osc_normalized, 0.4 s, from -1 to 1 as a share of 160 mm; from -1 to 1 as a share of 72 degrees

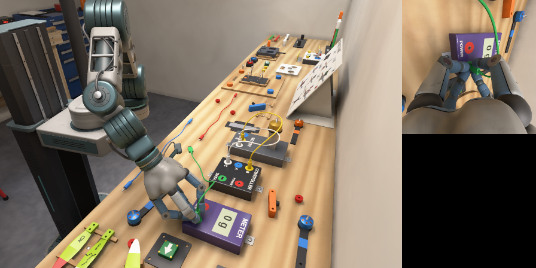R 545 -307 54, 59 -5 -80, 47 -79 40, 13, tips 0 -12 154, 22 0 158, 0 21 157, -10 0 153. Base. Camera 677 -719 570, -22 81 -55, 96 26 1

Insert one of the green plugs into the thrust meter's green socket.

[-0.003, -0.001, 0.019, 0.014, 0.098, 0.001, 1.00, 0.000, 0.000, 0.000, 0.000, 0.000, 0.000, 0.000, 0.000, 0.000, 0.000, 0.000, 0.000, 0.000, 0.000, 0.000]
